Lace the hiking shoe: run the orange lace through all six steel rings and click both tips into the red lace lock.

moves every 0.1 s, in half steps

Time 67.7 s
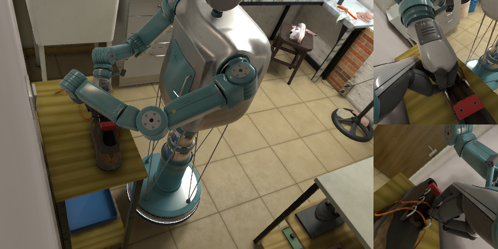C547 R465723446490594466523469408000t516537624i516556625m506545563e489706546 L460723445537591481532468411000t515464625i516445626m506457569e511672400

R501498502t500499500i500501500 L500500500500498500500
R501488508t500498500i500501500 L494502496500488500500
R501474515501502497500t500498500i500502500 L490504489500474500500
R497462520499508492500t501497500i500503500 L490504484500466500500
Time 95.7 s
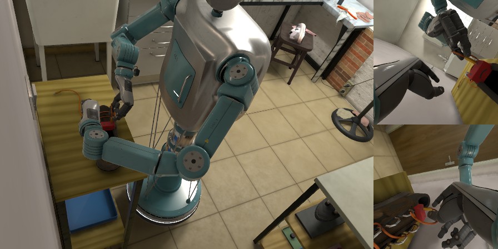C547 R478706435457583464553491416006t515532624i516562625m507543574e473694536 L454703428458575551505558418006t515469624i515438625m507456574e541674370

R505440509497504492500
R484442497495510485500
R466452487491516482500
R462466488493516492500
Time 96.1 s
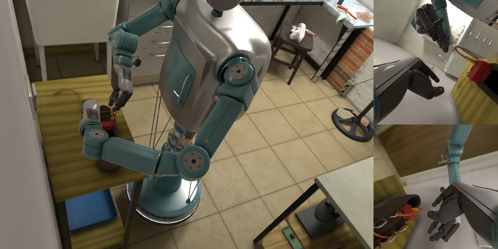C547 R476694435462585464546483413006t515532624i516562625m507543574e470691533 L454703428458575551505558418006t515469624i515438625m507456574e541674370

R469476496498510507500
R482486502502506510500
R494496502
hold
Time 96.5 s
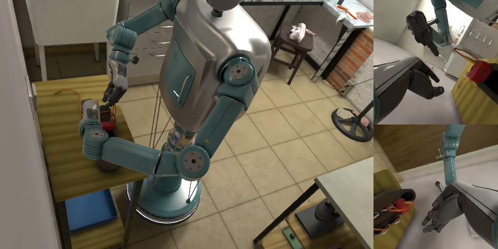C547 R471691434457583465542484410006t515532624i516562625m507543574e469689532 L454703428458575551505558418006t515469624i515438625m507456574e541674370

hold
Rt500498501i500502501
Rt500489502i499513502
Rt500474502i499528502
Rt500466500i499532500
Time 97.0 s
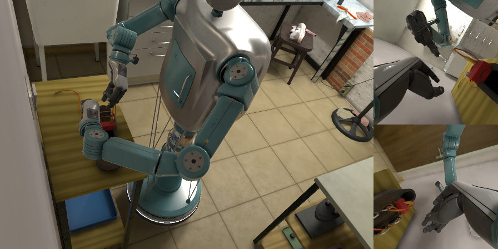C547 R471691434457583465542484411025t515521626i515577628m507543575e469689532 L454703428458575551505558418006t515469624i515438625m507456574e541674370

Rt501468497i501529496
Rt500480496
hold
Rt500496499
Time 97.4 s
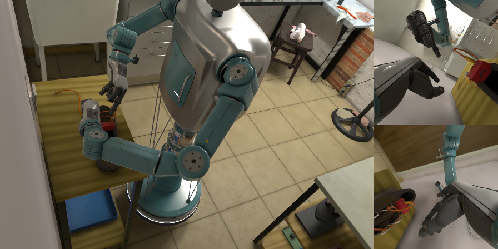C547 R471691434457583465542484411070t515490623i515605624m507543575e469689532 L454703428458575551505558418006t515469624i515438625m507456574e541674370

hold
hold
hold
hold
R492512513496508495500t500505501i500490501 L501498497501500497500
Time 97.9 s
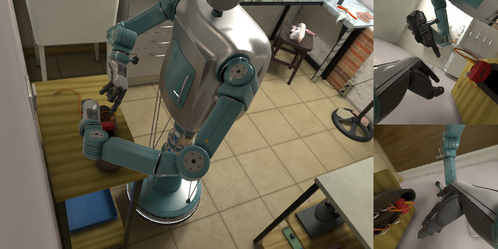C547 R471691434457583465542484411072t515488623i516605624m507543575e469689532 L454703428458575551505558418006t515469624i515438625m507456574e541674370

R483524530494518489500t500511501i500484500 L504496494503500497500
R475536543494528483500t500512501i500485496 L505494492504500494500
R472538546493532481500t500511499i500487488 L509494490505500492500
R471540549491532480500t500511493i501488484 L509492488505500492500
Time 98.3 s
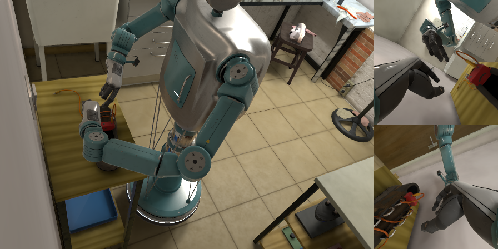C547 R466698443461587469520475405045t515503624i516582616m507543575e474695542 L455702426462576553508560420006t515469624i515438625m507456574e541674370

R471540549491532480500t500512485i501490488 L510492488507500489500
R473540548493534481500t500511484i501490494 L510492488507500489500
R473540548493534481500t501509489i501490499 L510492488507500489500e504490492
R472540546491532482500t501511495 L510494488507500489500e502490493
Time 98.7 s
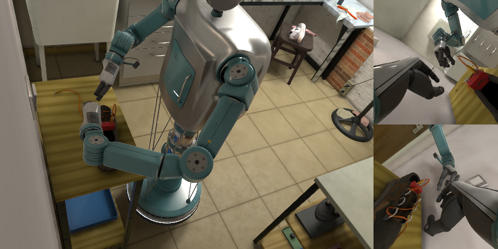C547 R460707454467590472493469405024t516517607i517569608m507543575e482701553 L458700424468576557513563423006t515469624i515438625m507456574e542673368

R470538547491532482500t501510498i500495500 L509492488507500491500
R470536547491534482500t501508500i500499500 L509492488507500491500
R469534545491534482500t499498500i500498499m500500499 L510494488507502489500
R471534542491534482500t499496500i500498500m499500500 L510494488507502489500e504506501
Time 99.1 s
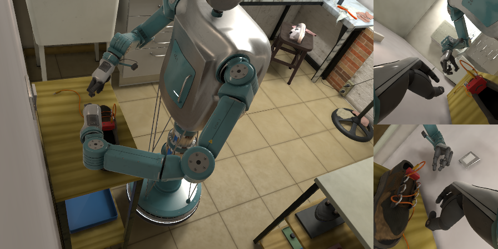C547 R455714463472592473467465412016t517524607i517566607m507543574e491704562 L460699421474575561517566427006t515469624i515438625m507456574e543672368

R468532541492534484500t500501500 L510492488507500489500e504508501
R468530541490534484500 L511492490505500490500e506504500
R469526539490536484500t501505500 L511490490505500490500e505498496
R470526536491536486500t500501500i500499500 L513490489507500489500e507500495
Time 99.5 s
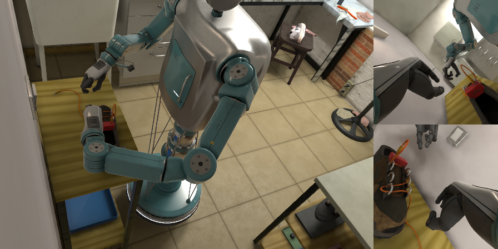C547 R448721472477593473442464426013t517527607i517565608m506543574e500707566 L463697419479574564522567429006t515469624i515438625m507456574e544672367

R470524534491536486500t500502499i500497499m501500499 L514490491507500489500e508502497
R469522532489536487500t500501500i500499500m501500500 L517486494505502490500e509502497
R469520532490536489500t500501499i500499499 L519482495505502490500e511500496
R470520530490534489500t501502500i500501500 L521480499505500490500
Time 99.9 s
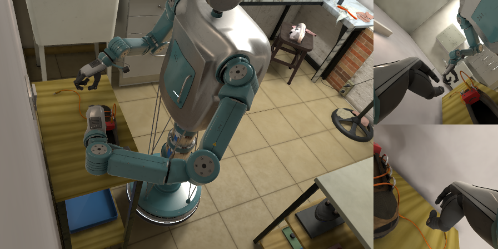C547 R442725479478593471423466447010t517528606i518564607m507543574e508710565 L466694418485573567527568432006t515469624i515438625m507456574e546673366

R470518530490536489500 L522478503504500492500
R472518527490536489500 L522478509500502494500
R472516527490536489500 L521478512499502496500
R471514525491536488500 L520478514497500499500
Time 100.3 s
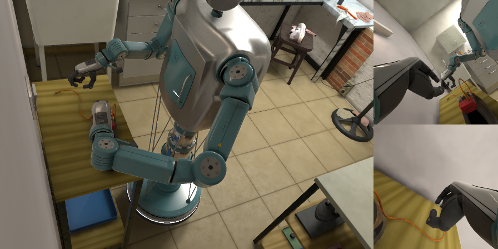C547 R436729485479593469409470471009t518530606i518564607m507543574e514713559 L471689420488573567529567432006t515469624i515438625m507456574e550671364

R471512525491536488500 L519478517496500499500
R472512523490536491500 L518480519496502499500
R472512523490536491500e503506478 L516482520496502501500
R472512523490538491500e491502486 L515482518495500504500
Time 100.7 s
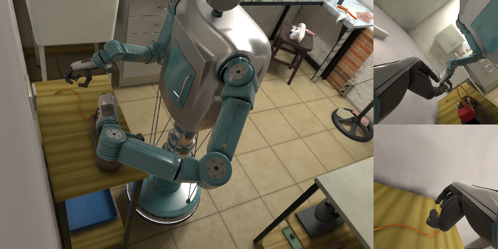C547 R430731490478592469403476498009t518530606i518564607m507543574e517715552 L475685424488576564528565429006t515469624i515438625m507456574e553669362

R472512523490538491500e481498494 L512482517495500504500
R471514521490536491500e476496498 L512484517496502501500
R470514523490536491500e476496494 L512486517496502501500
R470514523490536489500e476496492 L512488515496500501500
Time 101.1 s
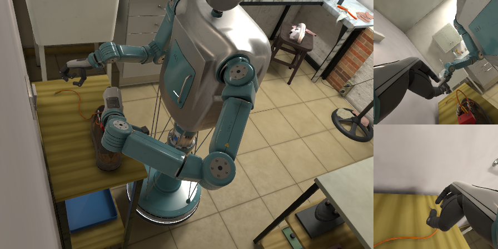C547 R425734494476592468404483522009t518530606i518564607m507543574e513714551 L477682427488577562527563427006t515469624i515438625m507456574e555667361

R472514523490536489500e476496487 L510488511496500501500
R470516522490536491500e471496491 L510488509496500501500
R468520522490536491500e473496484 L508490510
R468526522490536491500e474496482 L506492511498500501500
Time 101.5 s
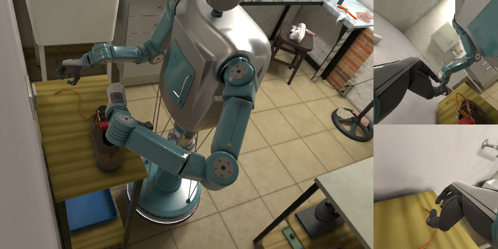C547 R417738499474591467414494550009t518530606i518564607m507543574e507714549 L479680429487579560527561426006t515469624i515438625m507456574e556665360

R469530520490534491500e471492485 L505492509498502501500
R473540514493526492500e476494487 L505494507
R481550505496516495500e487496488 L505494507498500501500
R489546498e493498492 L504496505
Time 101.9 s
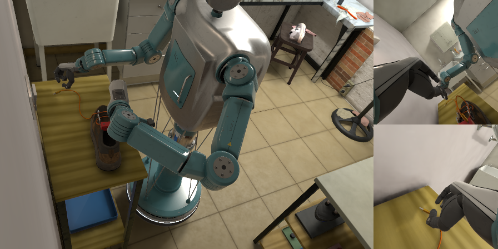C547 R412747501473591467423500564009t518530606i518564607m507543574e503712546 L480678431487580559526560424006t515469624i515438625m507456574e556664360

R494532496500502500500e494498500 L503496503
R497516499e495498504
hold
hold
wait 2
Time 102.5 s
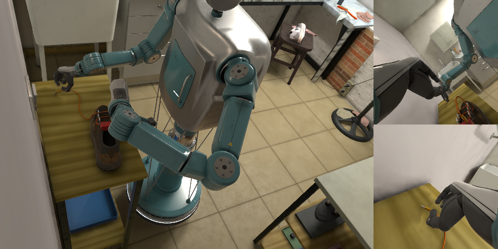C547 R412750501473591468423500564009t518530606i518564607m507543574e502712546 L481678431487580559526560424006t515469624i515438625m507456574e556664360

R495514498500502500500
R492528496
R494530496500502500500
R497524499500502500500e492498503
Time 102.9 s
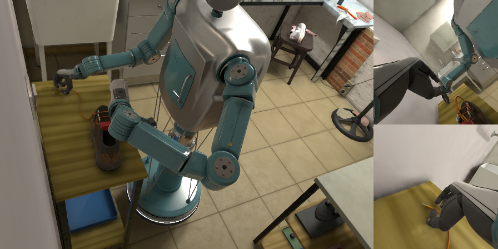C547 R411754500472591468424500565009t518530606i518564607m507543574e501712545 L480678431487580559526560425006t515469624i515438625m507456574e556664360

R500514500e492498507
hold
hold
hold
Rt500504500i501496500
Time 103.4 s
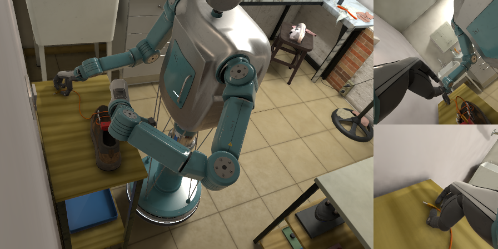C547 R411756500472591468425500566009t518530606i518564607m507543574e500712546 L481678431487580559526560425006t515469624i515438625m507456574e556664360

hold
Ri500495500
Rt500502500i500496500
Ri500496500
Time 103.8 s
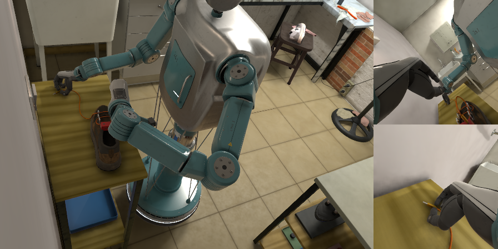C547 R411756500472591468425500566002t518534606i518558608m507543574e500712546 L481678431487580559526560425006t515469624i515438625m507456574e556664360

Rt500502500i501495500
Rt499503500
Ri500495500
Rt500499500i499500500
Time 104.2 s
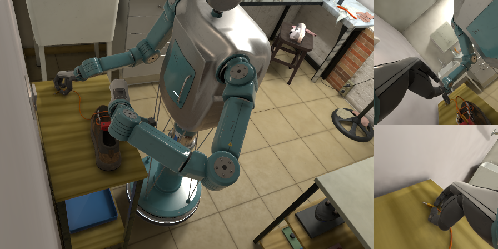C547 R411756500472591468425500566000t518536606i519555608m507543574e500712546 L481678431487580559526560425006t515469624i515438625m507456574e556664360

R500502500t500501499i500498499m500500499
Ri501498498m500500497
Rt500503498i500497498
Rt500503499m500500497
Rm500500497
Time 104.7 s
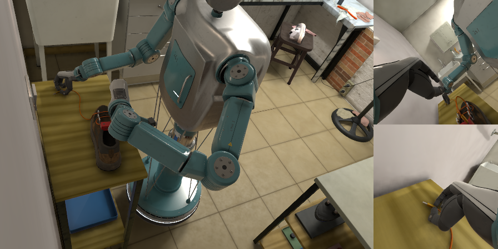C547 R411756500472591468425500566000t518536606i519554607m507543571e500712545 L481678431487580559526560425006t515469624i515438625m507456574e556664360

Rt500502500i500498500m500500497
Rm500500497
hold
R500500500
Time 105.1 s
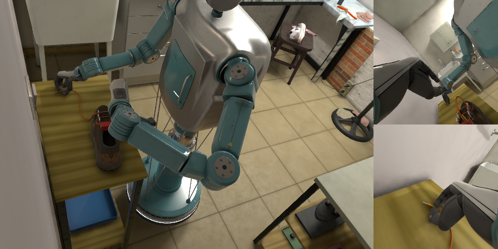C547 R411756500472591468425500566000t518536606i519554608m507543567e500712546 L481678431487580559526560424006t515469624i515438625m507456574e556664360

R500492500 L498500501498502501500
R500482500 L496500501
R501468504 L495498504496502501500
R504458505i500497499m499500501 L495500504496502501500
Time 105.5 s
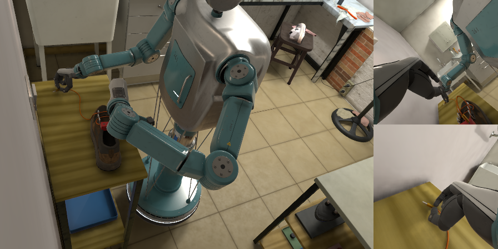C547 R411751501472591468425500566000t518536607i519554608m507543567e500712546 L480678431487581557524559423006t515469624i515438625m507456574e555664360

R513448500498492501500 L493500505496502501500
R520444491497480503500 L491500505496502501500
R523446481497472503500 L492500507494504502500
R525452474495466504500e499492539 L490500508492504503500
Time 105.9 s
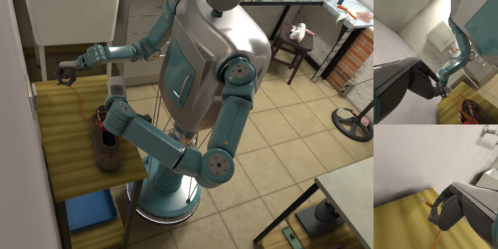C547 R415740498475589462416500554000t518536606i519553608m506543568e501712551 L478678432487582555522557420006t515469624i515438625m507456574e552663361

R525458470493464505500t500503499e496490542 L488500509492504503500
R525464468494462506500 L486500509492504503500
R525466468496462506500 L484500510492506503500
R523466468495462504500 L484500510491506503500
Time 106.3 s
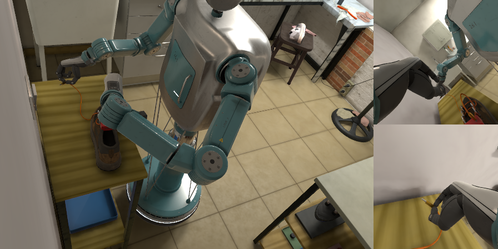C547 R421732491483587454404497529000t518537607i519553608m506543568e501710559 L475678434487585551518552417006t515469624i515438625m507456574e547662362

R523466468493462505500 L485498512491506503500
R522466467493464505500 L483498512491506503500
R522468467493464505500 L483500512491508503500
R522466467494464506500 L483500511489506504500
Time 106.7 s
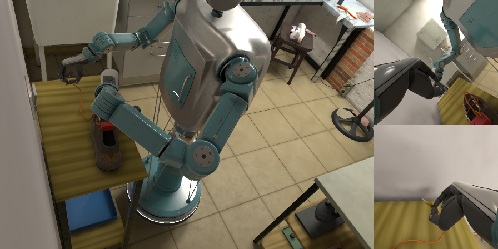C547 R426725484494584447400495503000t518537607i519553608m506543568e497707564 L472678436487588545512547412006t515469624i515438625m507456574e541661364

R523468468494462506500 L483500512489506504500
R524468466493462505500 L483500512491506503500e474484509
R522466467495464504500 L483500512491506503500
R522466467495464504500 L483500511491506505500
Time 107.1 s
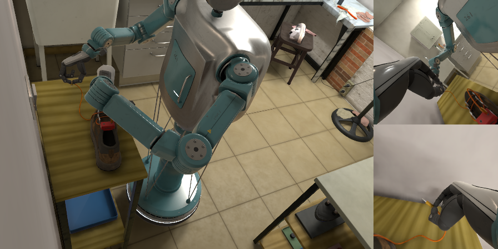C547 R431718476505583444403490477000t518537607i519553608m506543568e492702568 L468678439487591539507540409006t515469624i515438625m507456574e536658366

R524466466493462505500 L483500511491508505500
R522468467493462505500 L483500512491508503500
R521468465493462505500 L483498512489506504500
R521466465495464504500 L483500512489506504500
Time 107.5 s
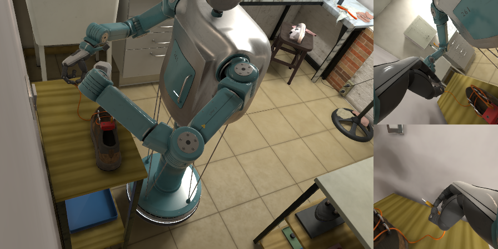C547 R436711469518580443413485452000t518537607i519553608m506543568e485698569 L465678441486593533501534406006t515469624i515438625m507456574e530656369

R523466464496464506500 L483500512491506503500
R524468466494462506500 L483500512491506503500
R521468465493462505500 L483500512491506503500
R521466465495464504500 L485500512491506503500
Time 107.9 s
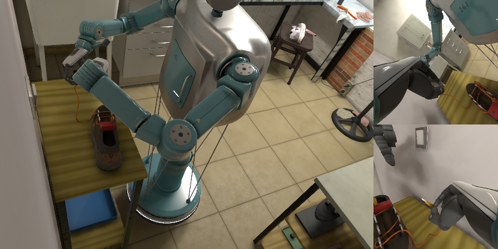C547 R441704462529579447430480432000t518537607i519553608m506543568e478693566 L461679444485595528496527404006t515469624i515438625m507456574e525654373

R523468464495464504500 L484500510491506503500
R523468464493464505500 L486498509491506503500
R523468464493462505500 L488500509492504503500
R523466464496462506500 L490500508494504502500
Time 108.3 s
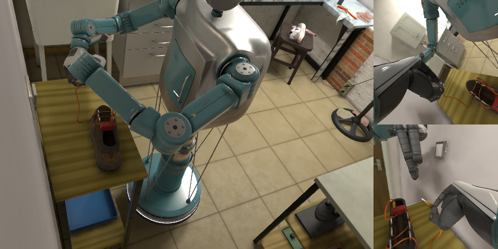C547 R447698455540579453451475417000t518537607i519553608m506543568e472690559 L458679445484596523492522403006t515469624i515438625m507456574e521652376

R523466464496464506500 L491500505494504502500
R521468465495466504500 L491500505494504502500
R520474472495472504500 L493500505
R514480480497480503500 L495500504498500501500
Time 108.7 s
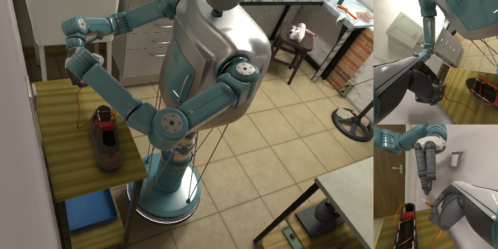C547 R451692448547579460472471409000t518537607i519553608m506543568e467687549 L457679446484597520490518402006t515469624i515438625m507456574e518651378

R507490489498490501500
hold
R500500500
R500500500500500500500
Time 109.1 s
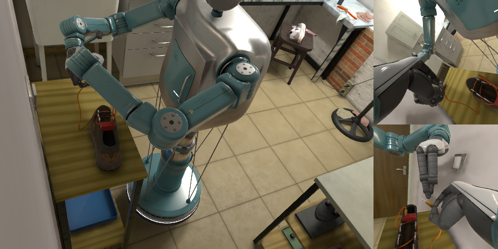C547 R452691447548579461474470408000t518537607i519553608m506543568e466686547 L457679446483597520490518402006t515469624i515438625m507456574e518651379

hold
R500500500
hold
hold
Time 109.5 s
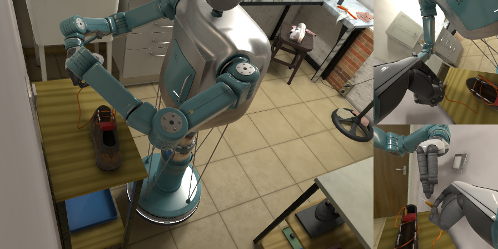C547 R452691447548579461474470408000t518537607i519553608m506543568e466686546 L457679446483597520490518402006t515469624i515438625m507456574e518651379

hold
hold
hold
L498506501500500489500
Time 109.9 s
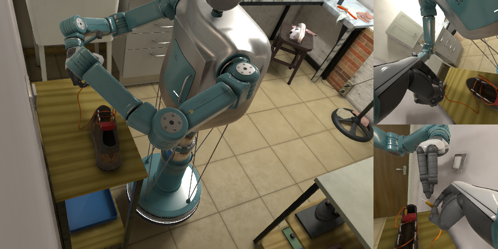C547 R452691447548579461474470408000t518537607i519553608m506543568e466686546 L457679446483597520490518402006t515469624i515438625m507456574e518651379

L496512501503498478500
L495520504506494468500
L497524503506494468500
L499524504503496478500
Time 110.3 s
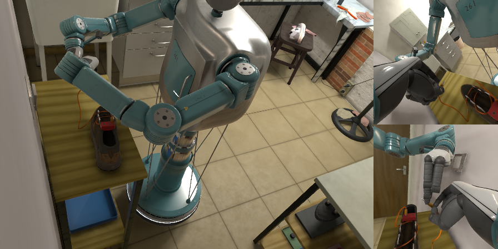C547 R452691447548579461474470408000t518537607i519553608m506543568e466686547 L457683447504597523497523403006t515469624i515438625m507456574e514652383

L502522506
L503514503e498502501
L502506499500500500500e499498498
Le501496497
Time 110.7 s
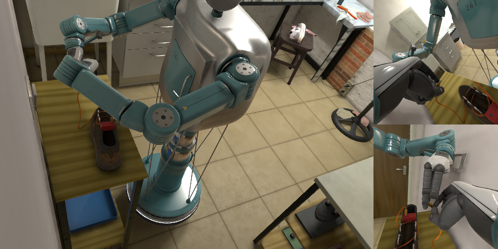C547 R452691447548579461474470408000t518537607i519553608m506543568e466686546 L457685447506597523498523403006t515469624i515438625m507456574e514653384

hold
hold
Lt500497500i500504500
hold
Lt500497500i501504500
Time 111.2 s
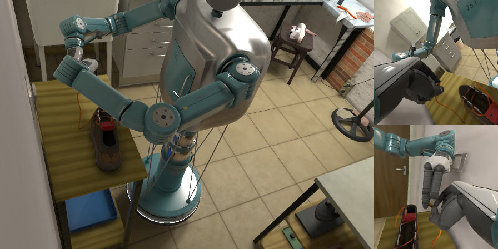C547 R452691447548579461474470408000t518537607i519553608m506543568e466686546 L457685447506597523498523403004t515467624i516440625m507456574e514653384

Lt500497500i501505500
Lt500497500
Li500505500
Lt499500500i500502499
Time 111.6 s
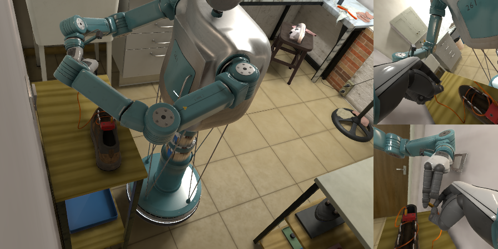C547 R452691447548579461474470408000t518537607i519553608m506543568e466686546 L457685447506597523498523403000t516465624i516444626m507456574e514653384

Lt500496499i501506498m500500498
Lt501492498i502508497m500500497
Lt501492497i501507497m500500497
Lt501491497i501508497m500500497
